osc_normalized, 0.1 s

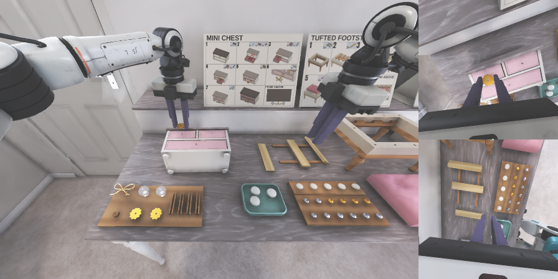R 471 -320 213, 1 0 -100, -100 0 -1, 17. L 588 110 174, 0 0 -100, -18 -98 -1, 33. Base. Head 0 42. Camera 154 0 488, 74 0 -67, 0 -100 0

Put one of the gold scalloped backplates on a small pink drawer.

[0.000, 0.000, 0.000, 0.000, 0.000, 0.000, 0.73, -0.002, 0.003, -0.015, -0.007, 0.007, -0.007, 0.63, 0.000, 0.000, 0.000, 0.000, 0.000]
